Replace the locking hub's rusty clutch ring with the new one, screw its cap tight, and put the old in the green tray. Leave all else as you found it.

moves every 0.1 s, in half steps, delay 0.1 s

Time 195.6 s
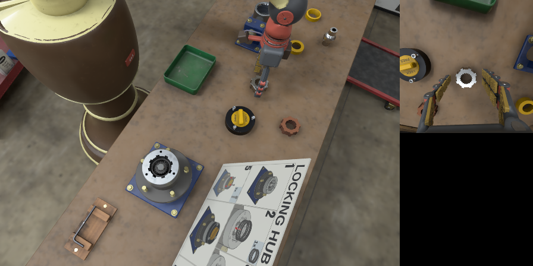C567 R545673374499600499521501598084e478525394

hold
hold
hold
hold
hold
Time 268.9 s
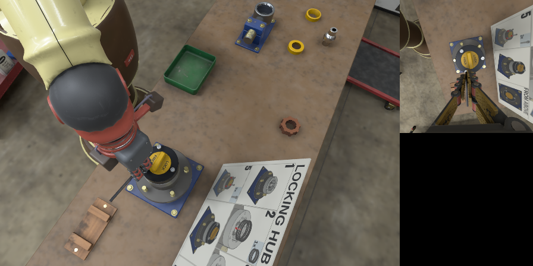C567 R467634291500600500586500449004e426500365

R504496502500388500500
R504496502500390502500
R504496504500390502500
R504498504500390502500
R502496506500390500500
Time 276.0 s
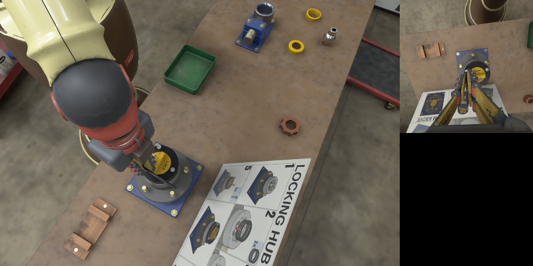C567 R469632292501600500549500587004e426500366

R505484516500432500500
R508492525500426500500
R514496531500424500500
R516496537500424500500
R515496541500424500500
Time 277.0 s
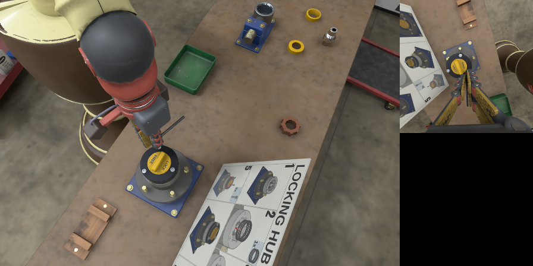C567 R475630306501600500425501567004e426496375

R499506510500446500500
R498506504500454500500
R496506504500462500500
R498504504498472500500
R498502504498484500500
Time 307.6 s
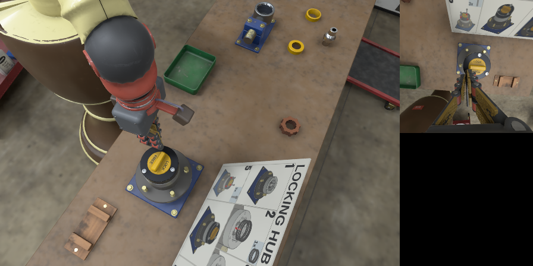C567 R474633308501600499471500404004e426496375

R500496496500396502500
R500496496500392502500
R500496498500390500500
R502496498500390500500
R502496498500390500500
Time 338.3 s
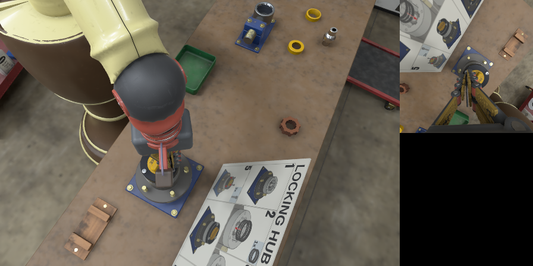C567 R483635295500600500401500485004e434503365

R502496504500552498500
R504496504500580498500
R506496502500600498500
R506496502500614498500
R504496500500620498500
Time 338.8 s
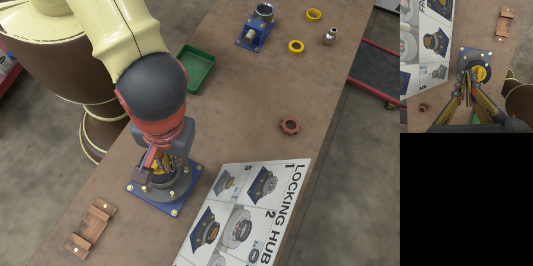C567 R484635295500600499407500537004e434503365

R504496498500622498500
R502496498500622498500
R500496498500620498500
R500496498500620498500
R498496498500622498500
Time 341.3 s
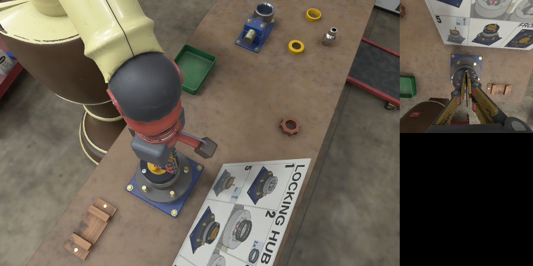C567 R482633294500600499470499405004e433502366

R500496496500396502500
R500498496502390502500
R500496496502390500500
R502496498500390500500
R504496500500390500500
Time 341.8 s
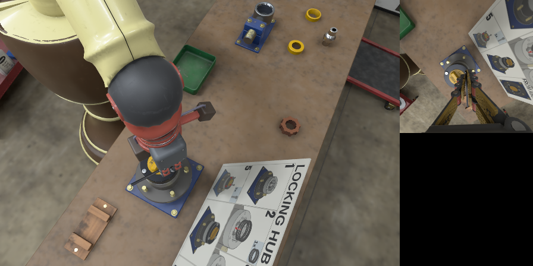C567 R482633293500600500558500419004e433503364

R504496500500390502500
R504496500500390502500
R504496502500390500500
R504496504500390500500
R504496504500390500500
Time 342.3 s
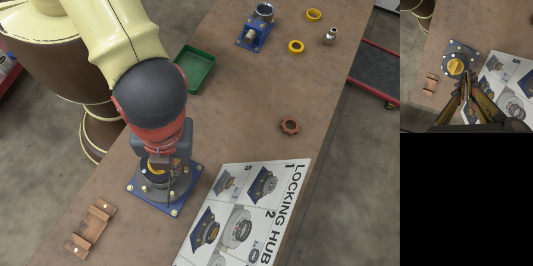C567 R484633292500600500600500506004e434503364

R504496504500388500500
R504496506500388502500
R502496506500390502500
R501496508500390500500
R499496508500390500500
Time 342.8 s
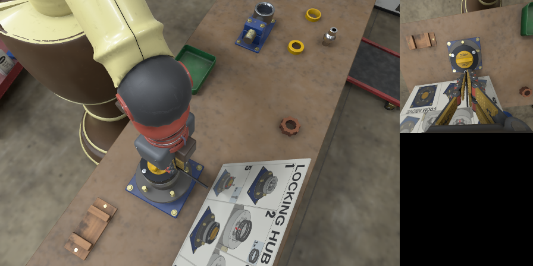C567 R485633293500600500547500588004e434504364

R499496508500390500500
R497496508500390500500
R497498508500390502500
R495498508500390502500
R495496508500390500500
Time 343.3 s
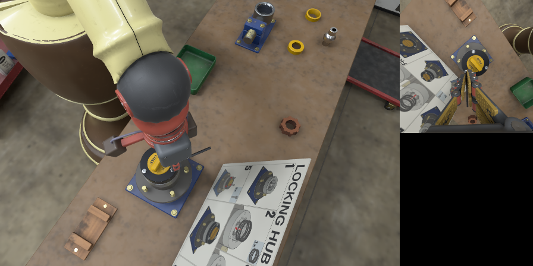C567 R485633294500600500450500587004e434503365

R494496508500390500500
R494496506500396500500
R494496504500406500500
R496496504500428500500
R496498504500452500500
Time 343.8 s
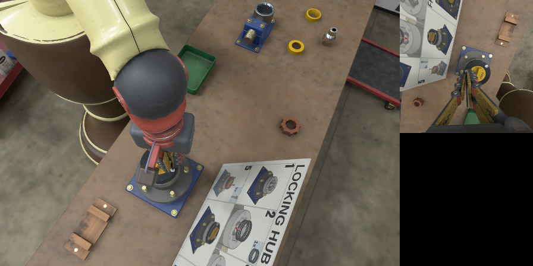C567 R484633295500600500400500509004e433502366

R498502502500474500500
R498504502
R498504502
R498504504
hold
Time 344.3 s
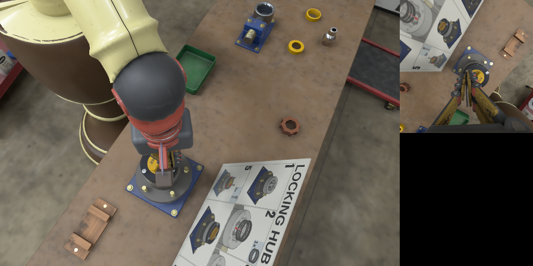C567 R483634295500600500401500485004e433503365

hold
R498504504500516500500
R498502504500526500500
R498502504500508502500
R496502504500480502500
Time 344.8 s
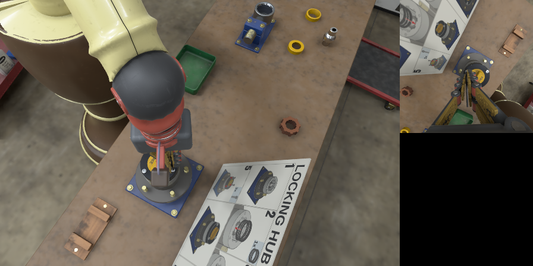C567 R484634295501600500400501494004e433503365

R496502504500466500500
R496504504500468500500
R498504504500494500500
R500504504500518500500
R500504504500520500500
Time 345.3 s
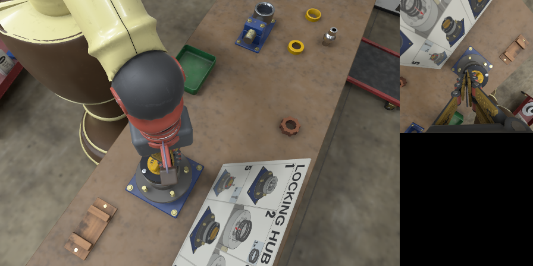C567 R483634295500600499403500477004e433503365

hold
hold
R498498504
R498492504
hold
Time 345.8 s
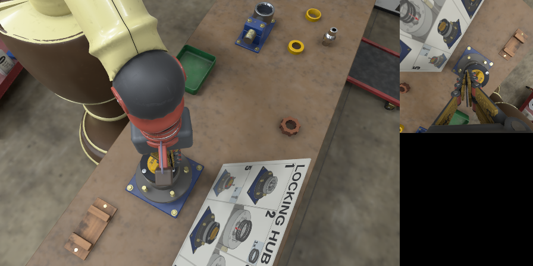C567 R483634295500600499401500485004e433503366

hold
R498496504
hold
hold
hold
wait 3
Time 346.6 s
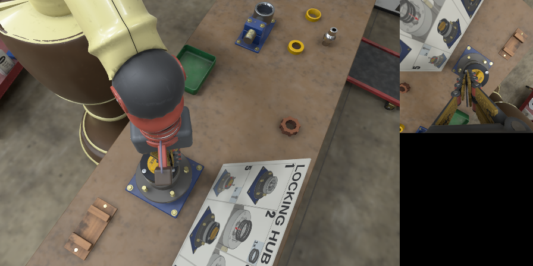C567 R483633295500600500401500485004e433502366

R500498504
R500502502
R500504502
R498504502
hold
hold
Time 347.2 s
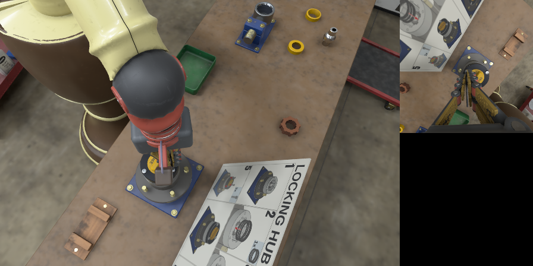C567 R483634295500600499401500485004e433503366

R500502502500516500500
R500502502500526500500
R498502504500506500500
R496502504500478500500
R496502504500464500500
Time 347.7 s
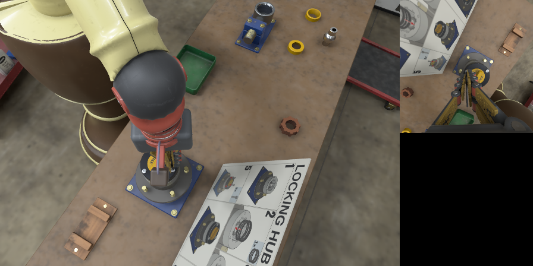C567 R483634295500600500400500491004e434503365

R496504504500468502500
R498504504500494502500
R500504504500518500500
R498504504500518500500
R498504504
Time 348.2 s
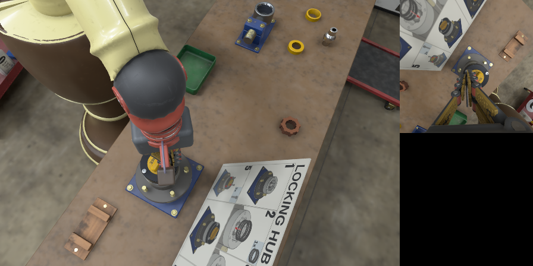C567 R483634295500600499401500484004e434503365

hold
hold
R498502504500516500500
R498502504500528500500
R496502504500508500500
R494502504502478500500
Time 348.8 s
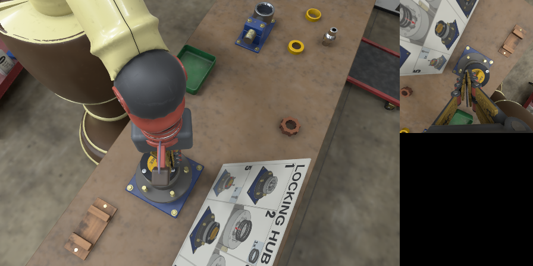C567 R484634295500600499400500495004e434503366

R494502504502464500500
R496504504500468502500
R498504504500494502500
R498504506500518500500
R498504504500518500500
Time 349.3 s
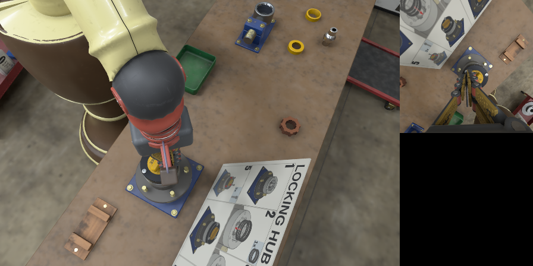C567 R483634295500600500403500477004e434503365

R498504504500508500500
hold
hold
R498498502
R498492500
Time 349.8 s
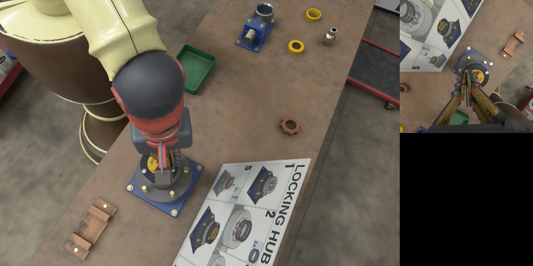C567 R483634295500600500401500485004e433503365

hold
hold
hold
R500496504
hold
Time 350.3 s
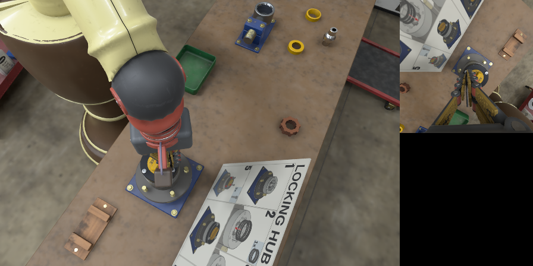C567 R483633295500600500401500485004e433502366

hold
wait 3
R498498502
R498500502
R498502502
R500502504
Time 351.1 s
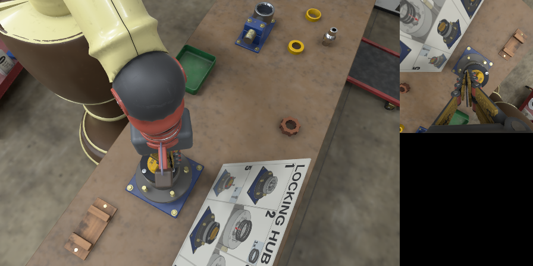C567 R483634295500600500401500485004e433503365

R500502504
R500502502
hold
hold
hold
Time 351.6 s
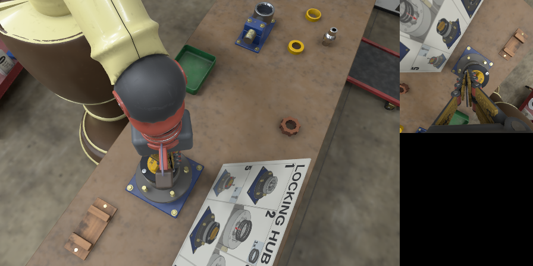C567 R483635295500600500401500485004e434503365

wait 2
R500498502500524500500
R502496502500552498500
R504496502498580498500
R504496500498598498500
R504496498500610498500
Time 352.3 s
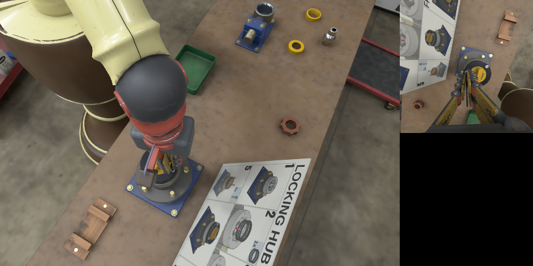C567 R484635295500600500404500529004e434503365

R504496498500618498500
R504496496498622498500
R502496496498620498500
R500496496498620498500
R500496496500620498500
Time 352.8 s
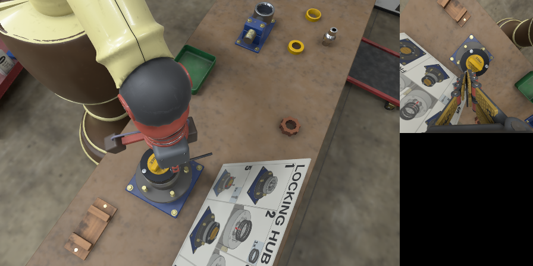C567 R485635294500600500480500598004e435504364

R498496496500622498500
R496496496498622498500
R496496498498620500500
R494496498498620500500
R494496500498620498500
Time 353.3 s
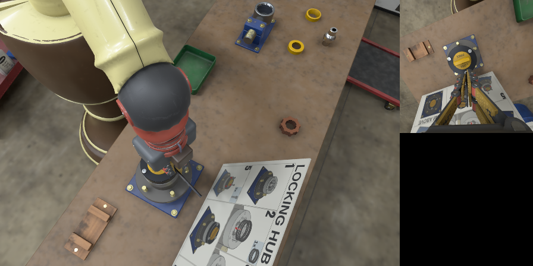C567 R484635292499600500579500561004e435505363

R492496499498622498500
R492496501498622498500
R494496504498620498500
R494496506498620500500
R494496506500620500500
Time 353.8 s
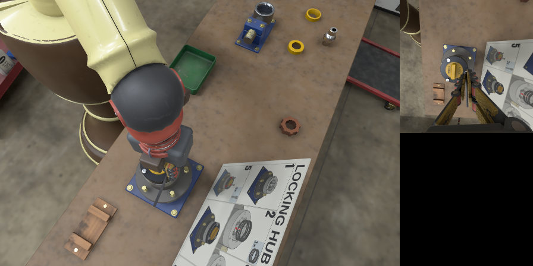C567 R483635292500600500590500456004e434504363

R496496506500622498500
R495496508498622498500
R497496508498620500500
R499496508500616500500
R499496508500600498500
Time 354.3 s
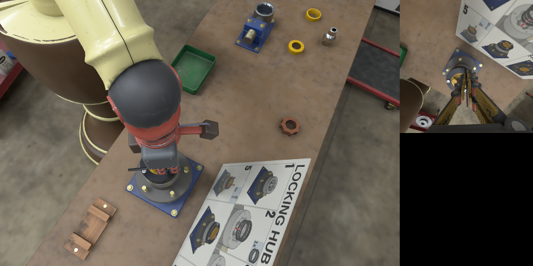C567 R482635293500600500501500400004e433504364

R500496506498576498500
R500490504
R500484502500500500500
R500484500500462500500
R498490500500432502500
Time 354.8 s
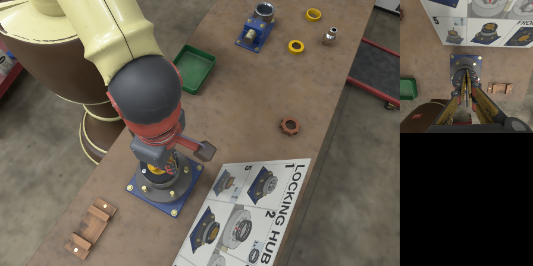C567 R482633294500600500464500407004e433503365

R496496500500408502500
R498496498500396502500
R500496498500392500500
R500496498502390500500
R502498498500390502500
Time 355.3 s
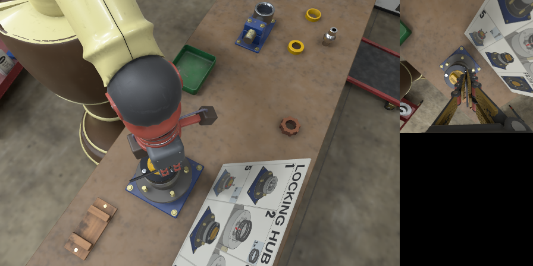C567 R482633293500600500549500413004e433503365

R504498498500390502500
R504496500500390502500
R504496500500388500500
R504496502500388500500
R504496504500390500500
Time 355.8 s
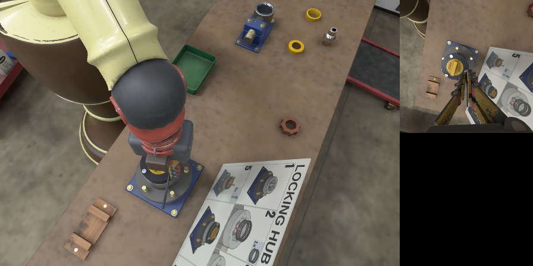C567 R484633292500600500600500497004e434504364

R504496504500390502500
R504496504500390502500
R504496506500390502500
R501496508500390500500
R499496508500390500500
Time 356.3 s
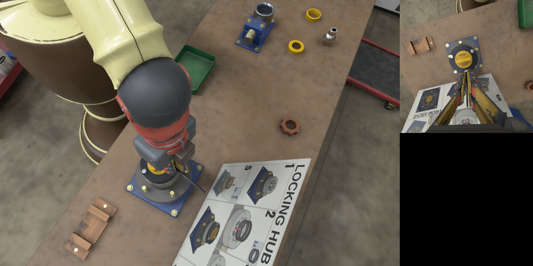C567 R485633292500600500556500583004e434504364

R499496508500390500500
R499496508500390502500
R499496508500390502500
R497496508500388502500
R495496508500388500500
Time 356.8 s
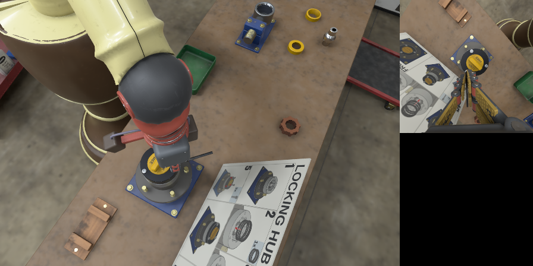C567 R485633294500600500459500591004e434503365

R494496508500390500500
R494496506500392500500
R494498506500398502500
R494498506500406502500
R496498504500428500500
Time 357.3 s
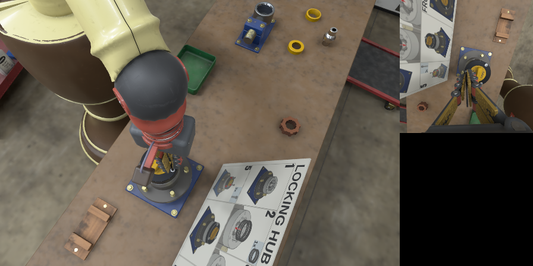C567 R484633295500600500401500517004e434503365

R496498502500450500500
R496500502500474500500
R498502502
R500504504
R500504504500500500500
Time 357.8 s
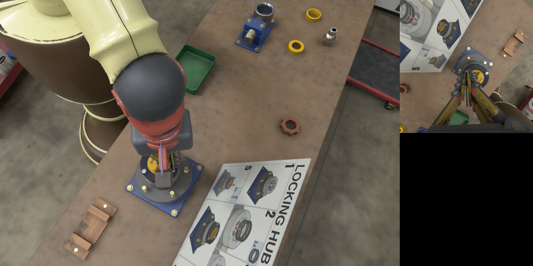C567 R483634295500600500401500486004e434503365

hold
R500502502
hold
hold
R502498502498524498500
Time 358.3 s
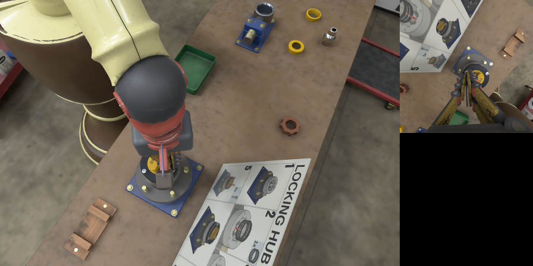C567 R483635295500600500401500485004e434503365

R502496502498552498500
R504496500500580498500
R506496500500600498500
R506496498500612498500
R504496498498618498500
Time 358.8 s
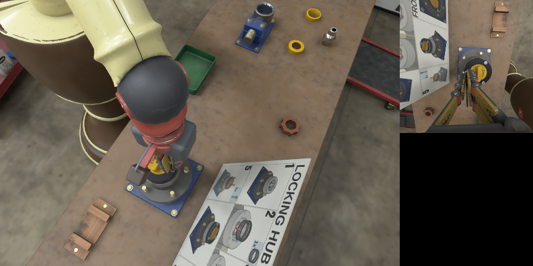C567 R484635295500600500412500548004e434504364

R504496496498620498500
R502496496498620498500
R502496496498620498500
R500496496498620498500
R498496496498620498500
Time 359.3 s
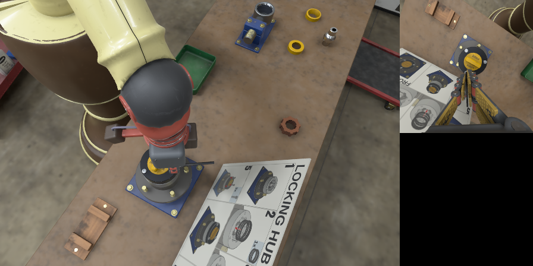C567 R485635293499600500503500600004e435504364

R496496496498622498500
R496496496498622498500
R494496498498620498500
R494496500498620498500
R494496500498620498500
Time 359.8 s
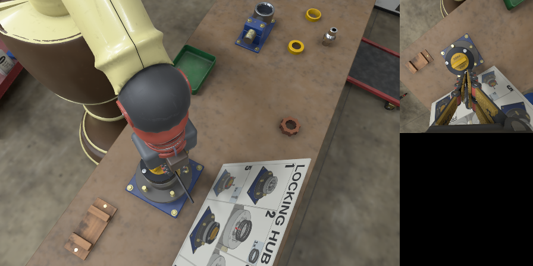C567 R484635292499600500591500542004e435505363

R494496502498622498500
R494496504498622498500
R494496504498620498500
R494496506498620498500
R496496506498620498500
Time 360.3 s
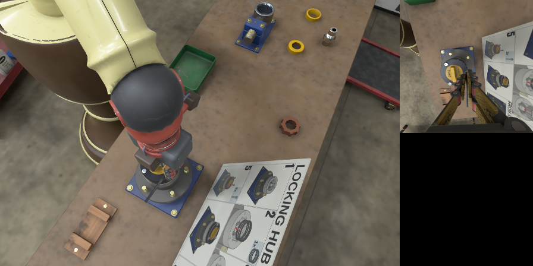C567 R483635292500600500578500437004e434504363

R497496508500622500500
R497496508500622500500
R499496508498618498500
R499496508498598498500
R502496506500574498500
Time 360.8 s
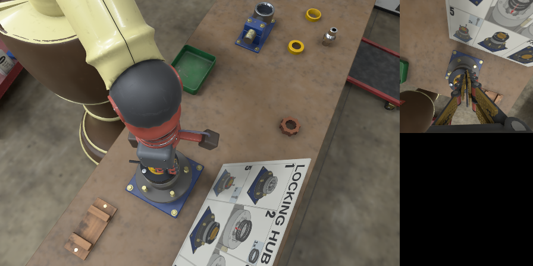C567 R482635294500600500481500402004e433504364

R500490504
R500484502500500500500
R500482500498462500500
R498486500498432500500
R496496500500408500500
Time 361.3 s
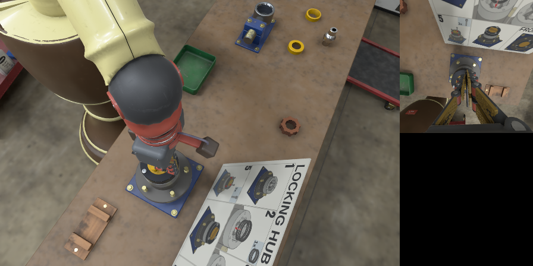C567 R482633293500600499476499403004e433503365

R498498498502396502500
R500498496500392502500
R502498498500390502500
R502496500500390500500
R502496500500390500500
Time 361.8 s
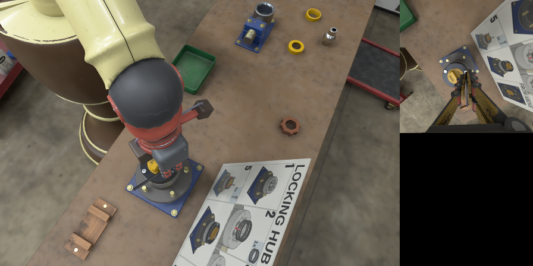C567 R483633292500600500566500425004e433503364

R502496498500390500500
R504496500500390502500
R506496502500390502500
R506496504500388502500
R504496504500388502500
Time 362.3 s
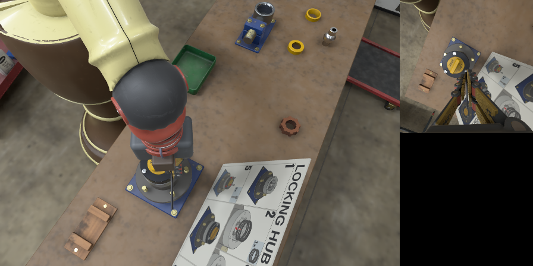C567 R484633292500600500599500516004e434504364

R502496504500390500500
R502496506500390500500
R501496508500390500500
R501496508500390502500
R501496508500390502500
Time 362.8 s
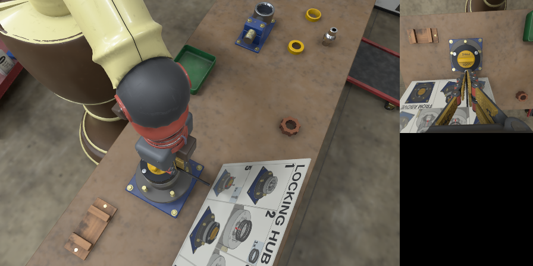C567 R485633293500600500538500592004e434504364

R499498508500390502500
R497496508500390500500
R495496508500388500500
R495496508500388500500
R495498508500390502500
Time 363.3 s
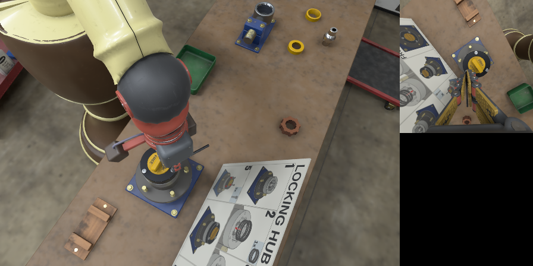C567 R485633294500600500441500581004e434503365

R496496506500392502500
R494496506500398500500
R494496504500406500500
R494498504500428500500
R496498504500450500500
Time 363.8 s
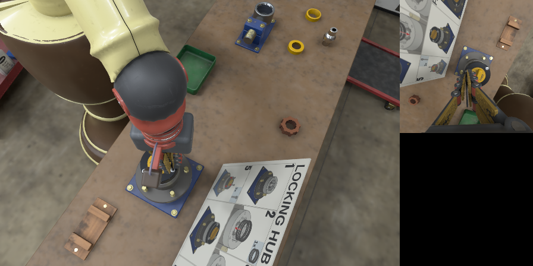C567 R484633295500600500400500502004e434503365

R498500504500474500500
R498502502
R498504502
R498504502
R500504502
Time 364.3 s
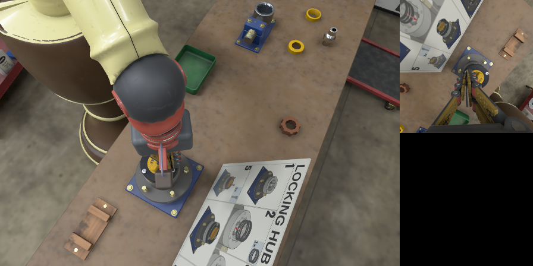C567 R483634295500600500401500486004e434503365

hold
hold
R502498502498524500500
R504496502498552500500
R504496500500580498500
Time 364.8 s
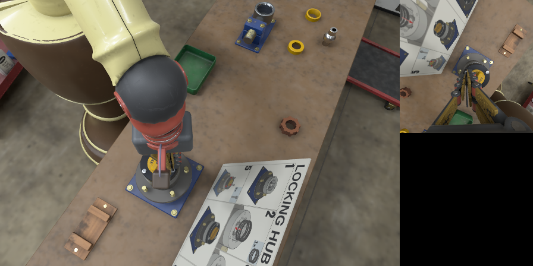C567 R483635295499600500400499497004e434504365

R506496500500598496500
R506496498498612498500
R506496498498620498500
R504496496498622498500
R502496496498622498500
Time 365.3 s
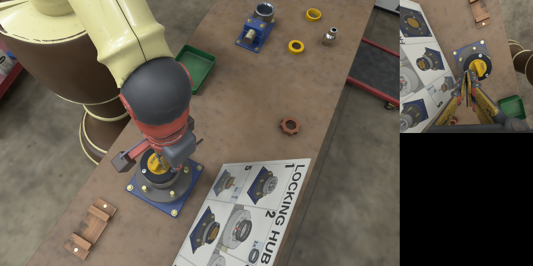C567 R485635294499600500440500580004e435504364

R502496496498622498500
R500496496498622498500
R498496496498620498500
R498496496498620498500
R496496496498622498500
